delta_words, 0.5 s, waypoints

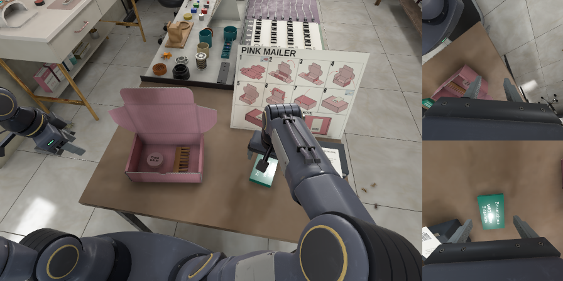R 152 602 338, 4 99 9, -92 0 39, 93. L -402 515 352, 18 96 20, -70 -2 72, 50. Base. Camera 677, -2 82 57, 100 3 0

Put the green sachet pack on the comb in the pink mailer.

R right 3 down 54 away 6 tipaway 0 close 3 L right 0 B500500500
